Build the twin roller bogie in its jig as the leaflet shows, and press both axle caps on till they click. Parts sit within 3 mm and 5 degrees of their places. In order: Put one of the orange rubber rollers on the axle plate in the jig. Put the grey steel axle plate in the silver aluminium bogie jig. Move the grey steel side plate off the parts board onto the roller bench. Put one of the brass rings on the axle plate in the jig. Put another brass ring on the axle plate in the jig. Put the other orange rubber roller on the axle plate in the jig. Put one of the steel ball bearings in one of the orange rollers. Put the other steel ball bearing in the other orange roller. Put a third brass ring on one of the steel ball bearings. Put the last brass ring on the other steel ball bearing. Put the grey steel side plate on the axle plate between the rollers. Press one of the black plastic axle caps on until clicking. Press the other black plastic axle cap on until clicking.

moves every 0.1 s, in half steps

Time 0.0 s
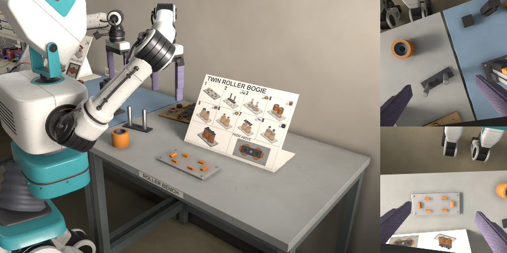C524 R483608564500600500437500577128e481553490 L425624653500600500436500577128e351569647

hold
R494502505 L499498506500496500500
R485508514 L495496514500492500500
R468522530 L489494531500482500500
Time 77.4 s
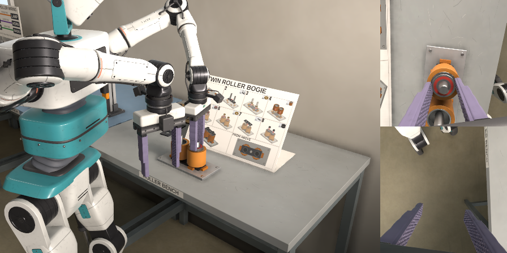C524 R485632478500600500582500557083e434545426 L509658565500600500458500409046e490545621

L502506500
hold
L500500500
hold
hold
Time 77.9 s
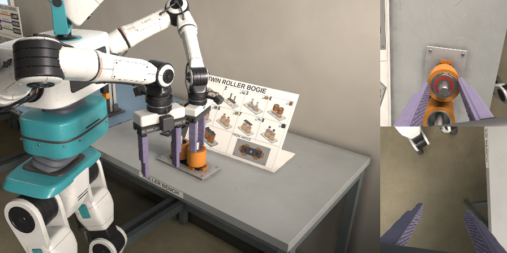C524 R485632478500600500582500557083e434545426 L510659565500600500458500409056e490546621

hold
L500486502
L499468506500498500500
L494444521500494500500
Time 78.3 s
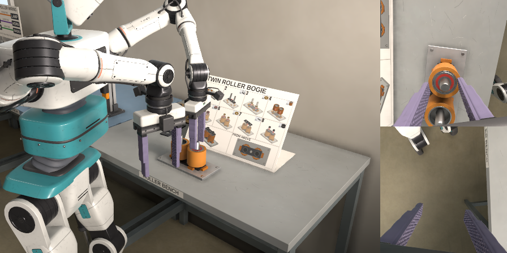C524 R485632478500600500582500557083e434545426 L509654566500600500459500409056e489544622

L491430539500494500500
L487432565500494500500e443488586
L483444586500492500505
L481460600502492502500
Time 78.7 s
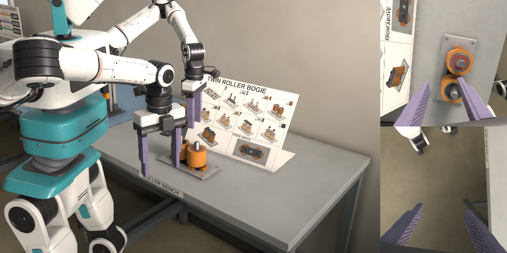C524 R485632478500600500582500557083e434545426 L506640581501600499464500407056e476541640

L478472604502492502500
L478484608502492500500
L478492608502492500500e417606591
L481498588502494502500e436628568
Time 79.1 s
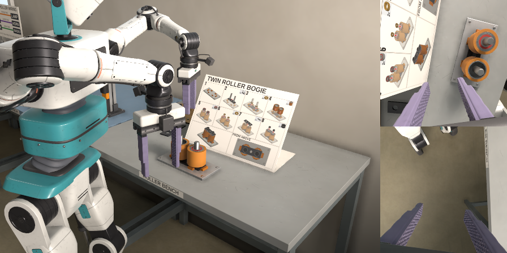C524 R485632478500600500582500557083e434545426 L501637603501600498469499405056e457557662

L485502566504496503500
L489504555504496501500e471658513
L488506559504496501500e470646497
L482508582504494501500e453614492
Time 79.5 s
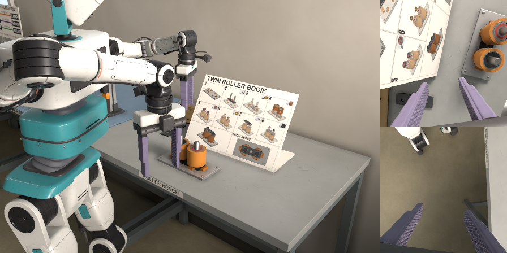C524 R485632478500600500582500557083e434545426 L499637615501600498472498404061e449592666

L477512602504492501500e434574497
L475516611504490503500e422538507
L477516614504490503500e423512509
L477518612504492501500e426502508
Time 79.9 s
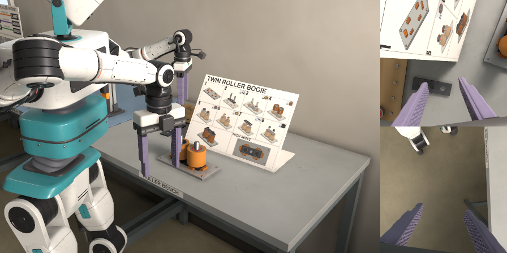C524 R485632478500600500582500557083e434545426 L494640638500600498478498402061e433604666

L477520610504492501500e430490508
L477522610504492501500e438488506
L477524610504492501500e451496500
L478528608504492501500
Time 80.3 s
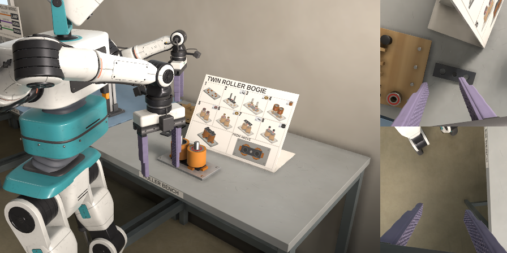C524 R485632478500600500582500557083e434545426 L489645661500600499484499401061e419604667

L479530608504492501500
L479532608504492501500
L478534608502490500500
L478540606502490500500
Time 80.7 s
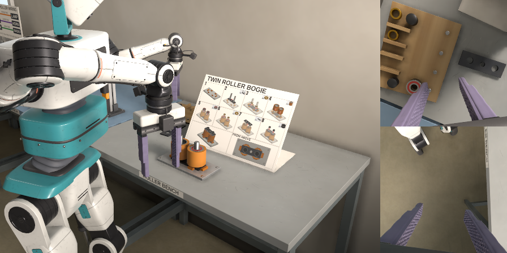C524 R485632478500600500582500557083e434545426 L484653684500600498490498400061e414605666

L479544602504492501500e498504498
L480548594504494501500e504504499
L484550580504494499500e504504499
L491542555504494499500
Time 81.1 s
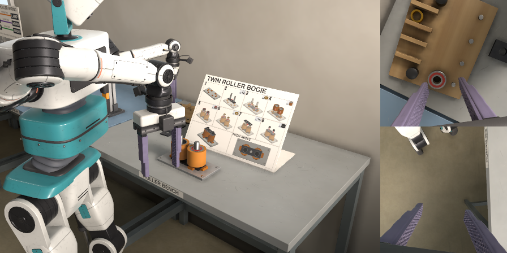C524 R485632478500600500582500557083e434545426 L480663702500600499495499400061e415605666

L495532532
L498516514
hold
hold
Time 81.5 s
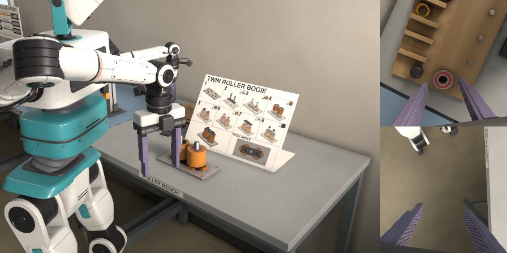C524 R485632478500600500582500557083e434545426 L480666704500600500496500400061e415606666

L500508502
L500520502
L502532502
L502538502
